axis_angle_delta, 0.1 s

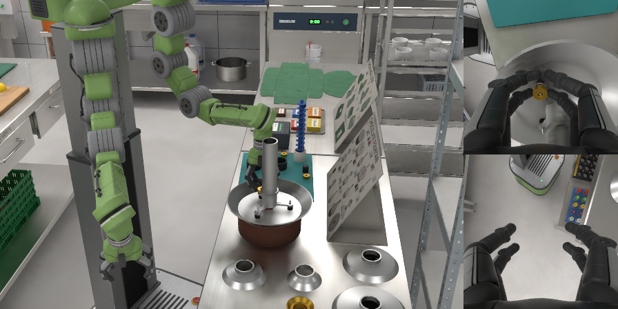R 378 -493 177, -19 28 -94, 82 58 1, 75, tips 18 -45 147, 18 45 147, -18 45 146, -18 -45 147. L 462 103 125, 0 0 -100, 96 28 0, 3, tips 18 12 143, 18 -7 141, -18 -19 146, -18 18 146. Base. Camera 1198 -1354 1149, -44 76 -48, 87 49 -3

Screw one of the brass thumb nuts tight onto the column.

right position: 0.0 0.0 0.0; gripper: 7.5; thumb: 0.0 0.0 0.0; index: 0.0 0.0 0.0; middle: 0.0 0.0 0.0; ring: 0.0 0.0 0.0
left position: 0.1 0.0 0.0; rotation: 0.04 -0.18 -0.98 2.1; gripper: 0.6; thumb: 0.0 -0.3 -0.1; index: 0.0 0.3 -0.2; middle: 0.0 1.8 -0.7; ring: 0.0 -1.7 -0.7
base: 0.0 0.0 0.0
